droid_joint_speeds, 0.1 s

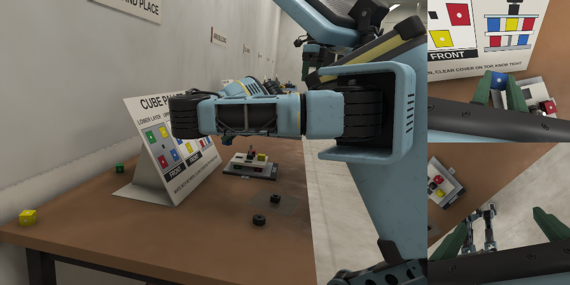R joints 154 57 -81 112 -58 115 -117, 393 -286 331, 0 0 -100, 0 -100 0, 110. L joints 115 27 -83 129 43 -105 95, 499 81 128, 69 4 -72, 6 -100 0, 24. Torso joints 329. Base. Camera -92 866 352, 62 -75 -24, -76 -65 5

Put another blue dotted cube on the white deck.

[-0.02, 0.00, -0.01, 0.01, -0.01, -0.02, 0.00, 0.00, 0.42, -0.94, -0.53, -0.81, 0.38, -0.18, 1.01, 1.00, 0.009, 0.000, 0.000, 0.00]
